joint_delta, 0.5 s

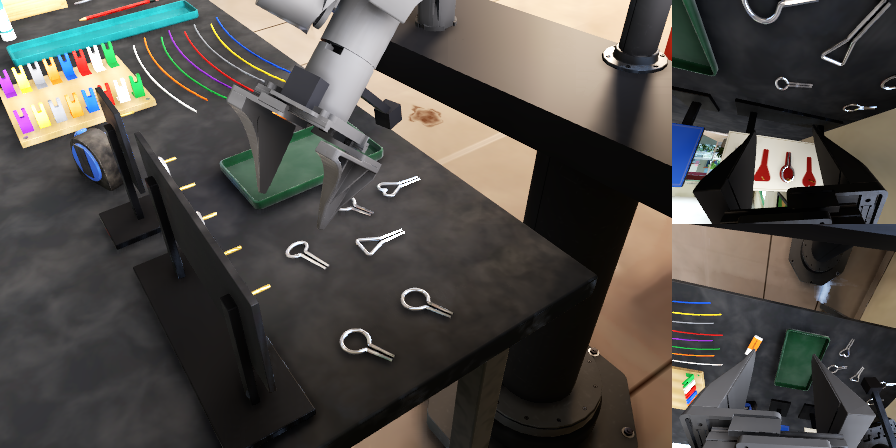R joints 17 10 96 72 92 16, 331 -212 148, 5 -2 -100, -1 100 -2, 75. L joints 39 47 63 34 119 47, 546 -20 78, 70 6 -71, -25 96 -16, 75. Camera 792 393 453, -44 -62 -65, -79 62 -5

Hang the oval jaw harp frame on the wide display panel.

L500560402575494449500
